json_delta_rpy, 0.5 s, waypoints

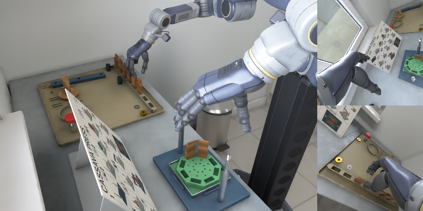R 450 -310 131, 0 0 -100, 98 22 0, 24, tips 14 27 124, 24 66 126, 7 66 125, -10 40 66, -21 39 60. L 446 372 392, 0 0 -100, -88 48 0, 96, tips 15 12 123, 21 -106 124, 4 -106 125, -13 -107 122, -28 -104 102. Base. Camera 651 734 725, -22 -78 -59, -96 27 -1

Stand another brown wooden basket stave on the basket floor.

{"right": {"position": {"x": -1.0, "y": -1.2, "z": -34.7}, "rotation": {"roll": 0.0, "pitch": 0.1, "yaw": -0.8}, "thumb": {"thumb_x": 0.1, "thumb_y": -0.2, "thumb_z": 0.0}, "index": {"index_x": 0.0, "index_y": 0.1, "index_z": 0.0}, "middle": {"middle_x": 0.0, "middle_y": 0.1, "middle_z": 0.0}, "ring": {"ring_x": 0.0, "ring_y": -0.2, "ring_z": -0.1}, "little": {"little_x": 0.4, "little_y": 0.1, "little_z": -0.7}}, "left": {"position": {"x": 0.0, "y": -0.1, "z": 0.0}}, "base": {"forward": 0.1, "left": -0.1, "turn_left": 0.0}}
